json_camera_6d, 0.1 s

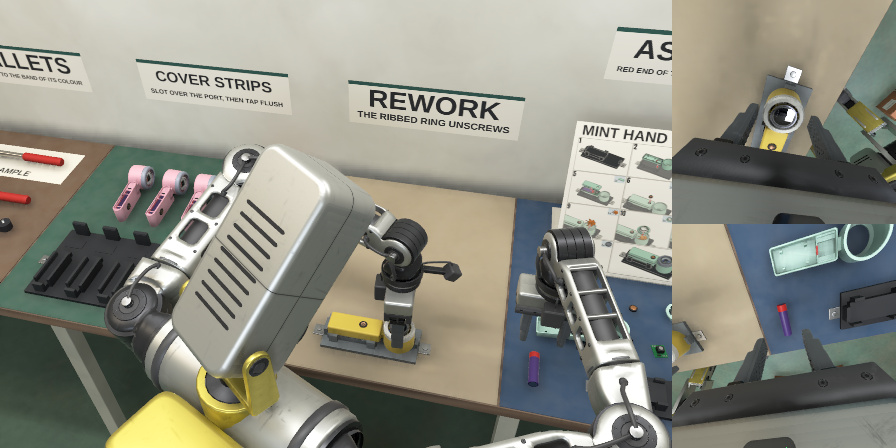R 348 188 1093, 4 73 69, 97 14 -21, 50. L 116 181 1175, 4 73 68, -18 68 -71, 70. Base. Camera 1004, -4 -73 -69
{"right": {"position": [0.348, 0.188, 1.093], "rotation": [0.247, -0.673, 0.698, 0.968, 0.142, -0.206], "gripper": 0.050}, "left": {"position": [0.116, 0.181, 1.175], "rotation": [0.983, 0.098, -0.158, -0.182, 0.678, -0.712], "gripper": 0.070}, "base": [0.000, 0.000, 0.000]}

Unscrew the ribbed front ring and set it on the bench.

{"right": {"position": [0.348, 0.188, 1.093], "rotation": [0.247, -0.673, 0.698, 0.968, 0.142, -0.206], "gripper": 0.050}, "left": {"position": [0.116, 0.186, 1.179], "rotation": [0.982, 0.100, -0.161, -0.186, 0.678, -0.711], "gripper": 0.070}, "base": [0.000, 0.000, 0.000]}
